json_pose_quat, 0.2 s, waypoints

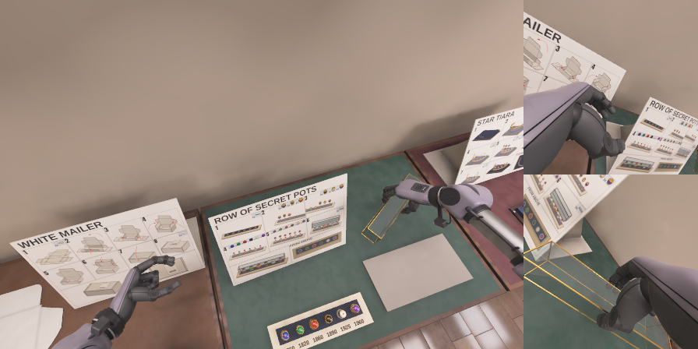R 392 -550 113, 0 -1 -100, 88 48 0, 45, tips 15 16 125, 23 76 125, 5 76 126, -12 43 56, -28 40 51. L 369 171 236, 8 -90 -43, -96 -19 22, 48, tips 15 -15 124, 23 -78 126, 5 -78 126, -11 -40 66, -27 -37 59. Base. Head -17 60. Camera 223 -20 877, 47 -15 -87, -30 -96 0
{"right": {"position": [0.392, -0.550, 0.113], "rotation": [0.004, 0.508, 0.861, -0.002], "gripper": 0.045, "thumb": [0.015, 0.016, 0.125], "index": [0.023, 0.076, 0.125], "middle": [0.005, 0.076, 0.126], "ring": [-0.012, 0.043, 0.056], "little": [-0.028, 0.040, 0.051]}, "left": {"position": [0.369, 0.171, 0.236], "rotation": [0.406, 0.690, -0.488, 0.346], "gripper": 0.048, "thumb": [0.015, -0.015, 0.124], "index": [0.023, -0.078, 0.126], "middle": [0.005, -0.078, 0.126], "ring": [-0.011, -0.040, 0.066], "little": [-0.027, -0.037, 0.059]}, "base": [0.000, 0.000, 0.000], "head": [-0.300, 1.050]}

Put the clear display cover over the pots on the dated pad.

{"right": {"position": [0.378, -0.549, 0.116], "rotation": [0.003, 0.520, 0.854, 0.003], "gripper": 0.030, "thumb": [0.016, 0.031, 0.122], "index": [0.023, 0.069, 0.124], "middle": [0.005, 0.067, 0.124]}, "left": {"middle": [0.005, -0.078, 0.125], "ring": [-0.012, -0.040, 0.066], "little": [-0.027, -0.038, 0.059]}}
